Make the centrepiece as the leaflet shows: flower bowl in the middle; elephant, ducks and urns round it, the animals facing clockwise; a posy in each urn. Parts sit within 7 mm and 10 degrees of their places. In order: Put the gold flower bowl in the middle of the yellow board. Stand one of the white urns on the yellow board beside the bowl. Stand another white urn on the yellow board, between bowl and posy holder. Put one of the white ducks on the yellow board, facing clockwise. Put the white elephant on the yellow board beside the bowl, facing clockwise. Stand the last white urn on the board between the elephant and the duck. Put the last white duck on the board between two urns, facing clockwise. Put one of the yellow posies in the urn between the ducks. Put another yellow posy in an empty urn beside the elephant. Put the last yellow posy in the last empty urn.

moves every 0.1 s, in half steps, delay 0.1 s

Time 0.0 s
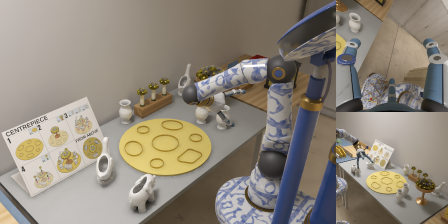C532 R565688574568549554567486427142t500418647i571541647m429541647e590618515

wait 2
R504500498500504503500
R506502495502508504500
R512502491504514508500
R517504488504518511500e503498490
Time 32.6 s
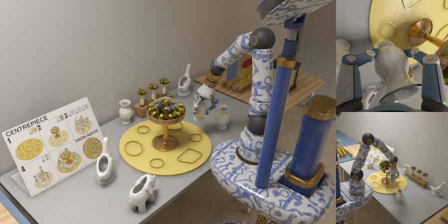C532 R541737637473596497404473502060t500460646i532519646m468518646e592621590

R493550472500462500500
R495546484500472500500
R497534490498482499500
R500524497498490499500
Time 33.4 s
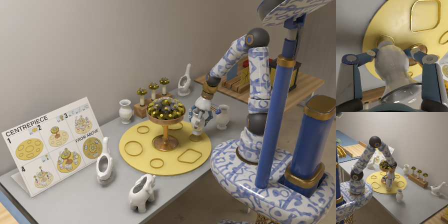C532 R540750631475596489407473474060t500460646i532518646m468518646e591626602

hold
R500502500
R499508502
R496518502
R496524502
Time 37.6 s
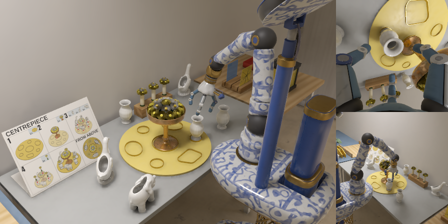C532 R541727638473596490407471477104t500440646i552530646m448530647e593620587

R431430555498512509500
R418438559498514509500
R408452559497516510500
R403466555499516512500
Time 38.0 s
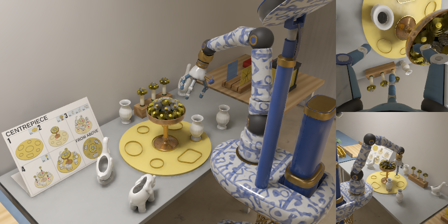C532 R525712650467594492407467486104t500440646i552530646m448530647e590623596

R397482550502516511500
R392498544502518511500
R387514540500520513500
R386528534500518513500
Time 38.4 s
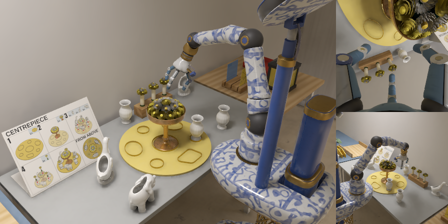C532 R503709660460592496408460498104t500440646i552530646m448530647e581631608

R388544528503518512500
R389556524504518511500
R393564519504518511500
R395572516504518511500
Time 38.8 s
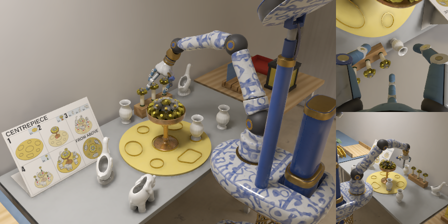C532 R479719666454589502412454509104t500440646i552530646m448530647e566641616

R403578512503516510500
R412580511504512508500
R431572508504510505500
R454560505504506505500
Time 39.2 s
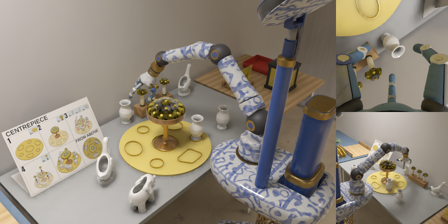C532 R459735669450586508416449516104t500440646i552530646m448530647e552655620

R473544502502504504500
R486528502
R494514501502502501500
hold
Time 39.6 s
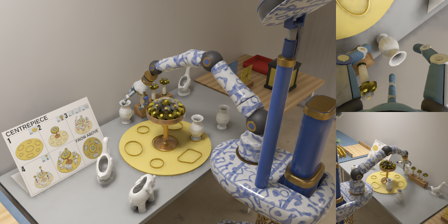C532 R454743670448585510417447518104t500440646i552530646m448530647e549659620

R500500500
hold
hold
hold
R499508502
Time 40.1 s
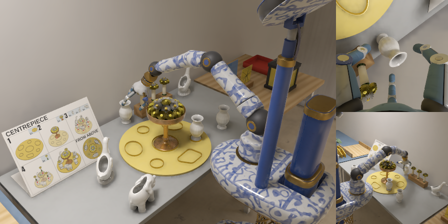C532 R454743670448585511417447518104t500440646i552530646m448530647e549659620

R497518508
R493532512
R489544514
R482550514
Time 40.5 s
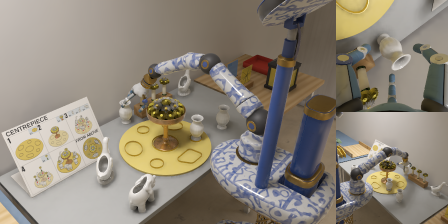C532 R452750672448585511417447518104t500440646i552530646m448530647e546665622

R476550512
R474544508
R476538505
R483530502
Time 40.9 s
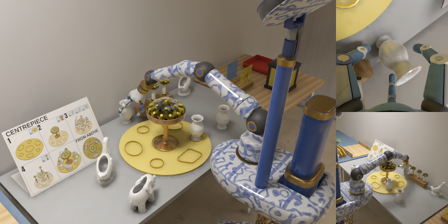C532 R446760674448585511417447518104t500440646i552530646m448530647e541676624

R489522502
R493512502
R494506501500502500500
R497502500
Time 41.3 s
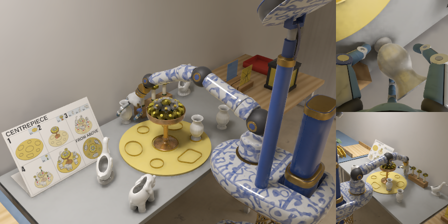C532 R445763674448585511417447518104t500440646i552530646m448530647e539680623

hold
hold
R500500500t500508500i495497500m504497500
hold
Ri495497500m504497500
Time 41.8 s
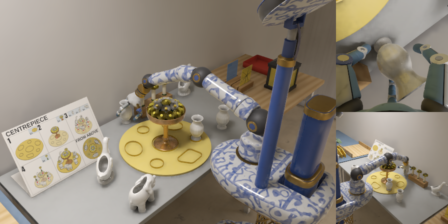C532 R445763674449585511417447519099t500444647i550529646m450529647e539680623

Rt500501500i495497500m505498500
Ri495497500m505498500
Ri495497500m505498500
Rt500502500i495498500m504497500
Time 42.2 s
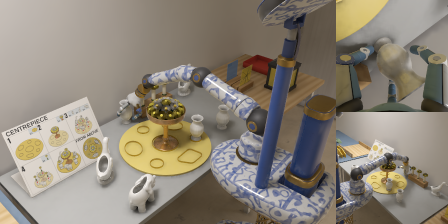C532 R445763674449585511417447519088t500447647i544525646m455526647e539680623

Rt500504500i495498500m504497500
Rt500505500i496498500m504497500
Rt500505500i496497500m504498500
Rt500505500i496497500m504498500
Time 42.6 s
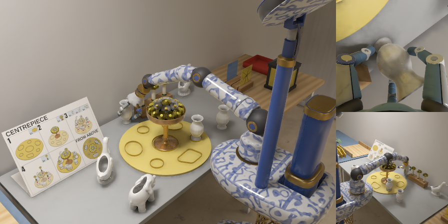C532 R445763674449585511417447519078t500451647i539523646m460523647e539680623

Rt500505500i496497500m504498500
Rt500505500i501500500m504498500
Rt500505500i501501500m504498500
Rt500505500m504497500
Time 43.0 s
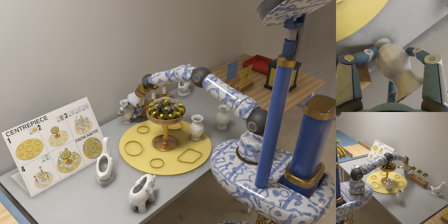C532 R445763674448585511417447519070t500457647i538521646m464521647e539680623

Rt500505500m504497500
Rt500501500m504497500
Rt500501500i498499500m502499500
Rt500505499i494496499m506497498
Rt500509498i489494498m510494497
Rt500510498i489493498m511493497
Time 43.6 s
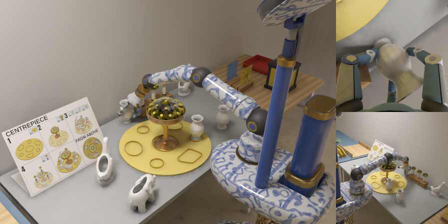C532 R445763674449585511417447519064t500460647i537521646m467519647e539680623

hold
R500496500
R500492500m511494497
R500484500
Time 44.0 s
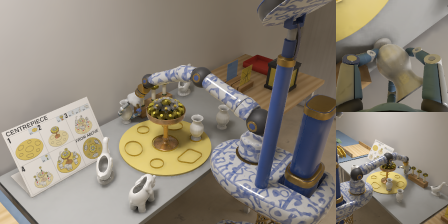C532 R445763674449585511417447519063t500461647i536521646m468518646e539680623

R503474500
R503466500
R500462500
R500468500
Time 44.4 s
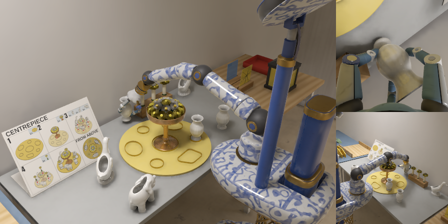C532 R445757674449585511417447519063t500461647i536521646m468518646e540676623

R500474500
R500484500
R500492500
hold
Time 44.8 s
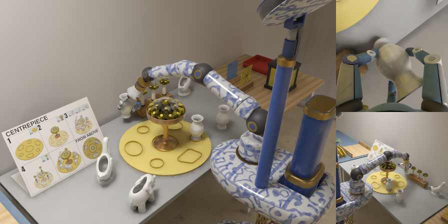C532 R445753674449585511417447519063t500461647i536521646m468518646e540675622

hold
hold
R503486500500494500500i489495498m510493497
R504474501500490500500
R507470500500488500500
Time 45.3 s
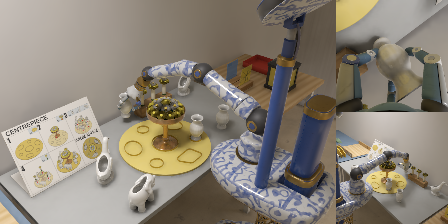C532 R445751674448585510417447516063t500461647i536521646m468518646e541674623

R509474502500486500500
R509484504500488500500
R507494508499490502500
R508500503500490500500
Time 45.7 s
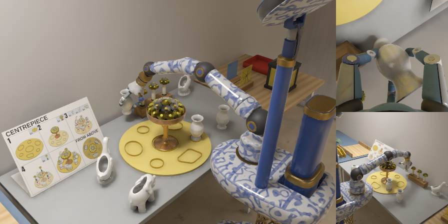C532 R447747675448585505415447509063t500461647i536521646m467518646e543675625

R508500496500488500500
R519496482500478500500
R532494471502466501500
R538492463502456501500
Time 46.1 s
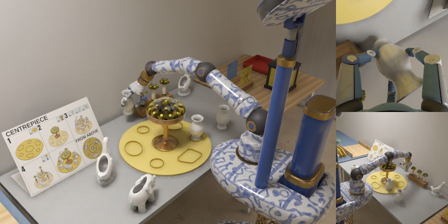C532 R449747673447585498415447497063t500461647i536521646m467518646e547673627

R540492460500452500500
R540494460498452499500
R541494459500450500500
R543498457500450500500
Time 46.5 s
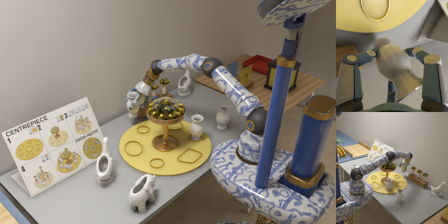C532 R458746664451585481421447469063t500461647i536521646m467518646e554671631

R544502455500452500500
R541508456498456499500i491494498m511494497
R536512462498464499500
R525516474500476500500
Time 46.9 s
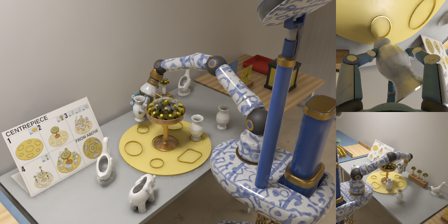C532 R467747654460585465436447444063t500461647i536521646m467518646e557670633

R515514486500488500500
R508512493498494499500
R504510495
hold
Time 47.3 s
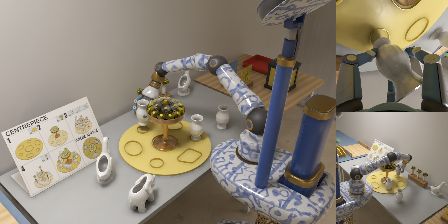C532 R470750651463585461442447439063t500460647i536520646m467518646e558671634

hold
hold
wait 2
R498506499
R498512496503500500500e501508506
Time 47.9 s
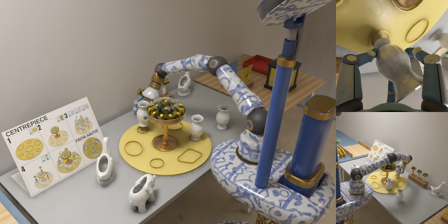C532 R470751650463585461441447439063t500460647i536520646m467518646e558671634

R498520496e499508504
R499526494501500498500e495512504
R498526496
R498522499
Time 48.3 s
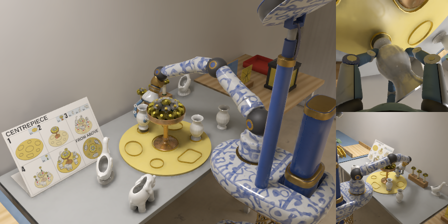C532 R469757649464585462441448438063t500460647i536520646m467518646e557674635

R500516500
R500512500
R500508500
R500504500t500507498i493496498m508495498
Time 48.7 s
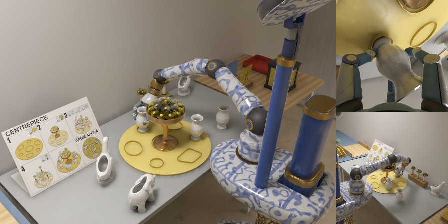C532 R469760650464585462441448438063t500461647i536521646m467518646e557676635

R503502500t500502500i498498500m503498500
Rt500499500i501500500m499500500
Rt500498500m499500500
Rt500498500i502501500m499501500
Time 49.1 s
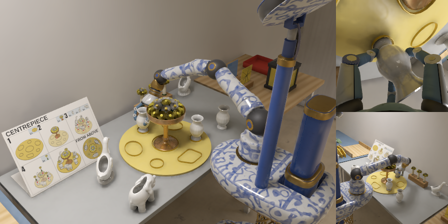C532 R470760649464585462441448438066t500459647i537521646m465519647e557676635

Rt500497500i502501500m498501500
Rt500494500i505503500m494504500
Rt500489500i509505500m489507500
Rt500485500i513508500m486509500
Rt500487500i512507500m487508500
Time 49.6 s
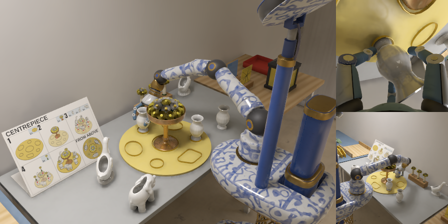C532 R470760649464585462441448438087t500448647i545526647m456525647e557676635

Ri507504500
hold
hold
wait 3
R503492502
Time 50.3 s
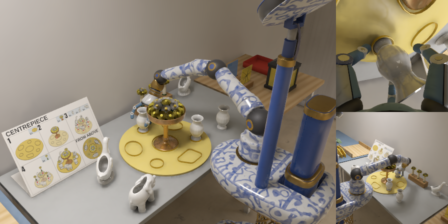C532 R470760650464585462441448438104t500440647i552530647m448530647e557676635

R507482508
R512466514
R518452519
R523442522
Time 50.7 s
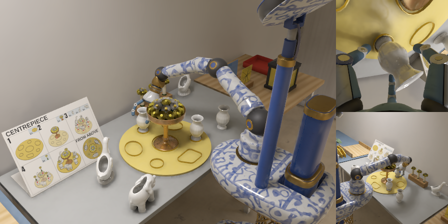C532 R472754652464585462441448438104t500440647i552530647m448530647e559672635

R525436524t500498500i501501500m499501500
R520438520502500501500t500497500i502502500m497502500
R511446516503502502500t500497500
R496454512505504504500i502501500
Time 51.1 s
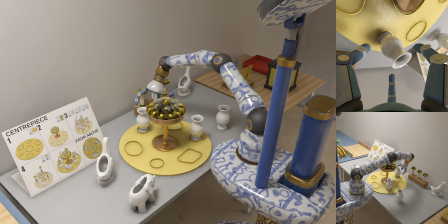C532 R476741657463586464441448438108t500438647i553531647m446531647e563666634

R478458509510506507500
R456458505517512510500
R437458500524518511500
R430466497528520509500
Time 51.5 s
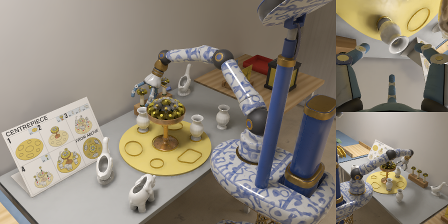C532 R465731659454587481438453437110t500437647i554531647m445531647e562660630

R435476493530520507500
R452484494524516505500
R469490494516512502500
R487496498
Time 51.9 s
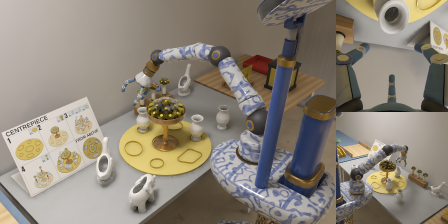C532 R456728658451587498433460437110t500437647i554531647m445531647e557654622

R497498498
hold
R500500500
hold
R500490500e498490499
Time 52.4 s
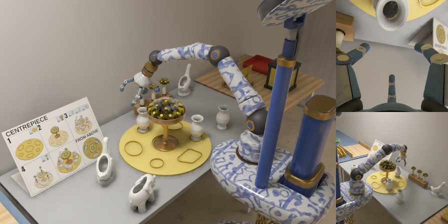C532 R456728658451587499433461437110t500437647i554531647m445531647e556653621

R500474500e500472500
R500460500e500460500
R500458500e500458500
R500464500e500464500
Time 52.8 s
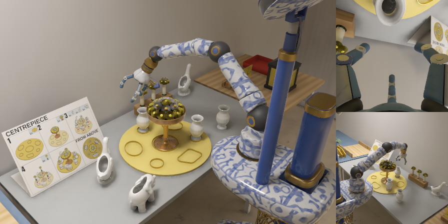C532 R456720658451587499433461437110t500437647i554531647m445531647e556646621

R500478500e500478500
Re500492500
hold
hold
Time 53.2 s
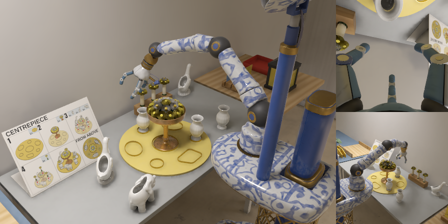C532 R456718658451587499433461437110t500437647i554531647m445531647e556643621

hold
B499502500
B497505500
B495511500
B493516500
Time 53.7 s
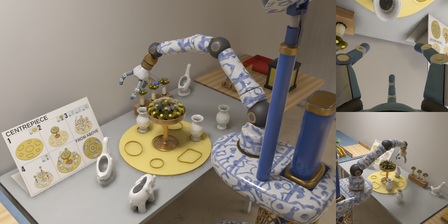C532 R455718656451587499433461437110t500437647i554531647m445531647e555643619

R500500497 B490522500
B488526500
B486530500
B484534501
